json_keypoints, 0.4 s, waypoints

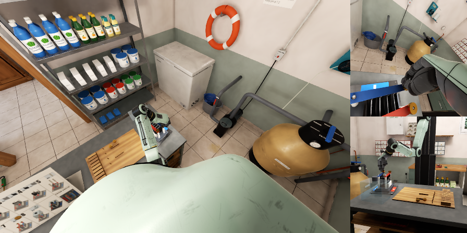R 497 -301 163, 1 -1 -100, -51 -86 0, 0, tips 35 56 143, 29 68 149, 7 68 148, -13 52 68. Base. Camera 83 -52 940, 43 -39 -82, -67 -74 0
{"arm": {"points": [495.9, -299.5, 282.9, 501.9, -292.1, 162.8, 491.6, -309.2, 162.9], "thumb": [34.6, 56.4, 142.7], "index": [29.2, 67.8, 148.7], "middle": [7.4, 68.1, 148.4], "ring": [-13.5, 51.5, 67.7]}, "base": [0.0, 0.0, 0.000]}

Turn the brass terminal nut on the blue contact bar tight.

{"arm": {"points": [497.2, -294.0, 281.9, 504.8, -281.3, 161.8, 489.2, -307.7, 161.9], "thumb": [22.8, 36.9, 147.9], "index": [31.1, 76.8, 149.5], "middle": [7.9, 77.1, 149.3], "ring": [-13.4, 48.9, 75.4]}, "base": [0.1, 0.0, 0.000]}
